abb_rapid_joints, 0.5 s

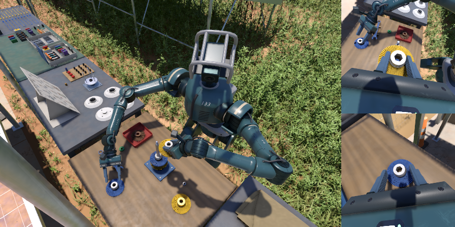R joints 85 31 -105 66 -53 29 -45, 658 -94 845, 43 63 -65, 83 -56 1, 58. L joints 107 58 -88 116 -49 56 -33, 401 80 1080, 5 -77 -63, -100 -7 1, 41. Torso joints 326. Base. Camera 748 479 1836, -47 -52 -72, -73 69 -2
T_ROB_R: MoveAbsJ [84.7,31.1,-104.9,66.0,-52.7,28.6,-45.0], vmax, fine, tool0;
T_ROB_R: g_MoveTo 57.6;
T_ROB_L: MoveAbsJ [106.7,58.4,-88.5,115.8,-49.5,55.7,-32.9], vmax, fine, tool0;
T_ROB_L: g_MoveTo 40.6;
Set_torso [326.5];
Set_base [0.0,0.0,0.0];

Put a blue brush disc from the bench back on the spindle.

T_ROB_R: MoveAbsJ [79.6,26.1,-102.8,58.6,-51.9,27.7,-49.1], vmax, fine, tool0;
T_ROB_R: g_MoveTo 17.6;
T_ROB_L: MoveAbsJ [109.5,45.6,-93.2,114.3,-55.2,46.0,-23.5], vmax, fine, tool0;
T_ROB_L: g_MoveTo 31.1;
Set_torso [324.8];
Set_base [-0.1,0.0,0.0];
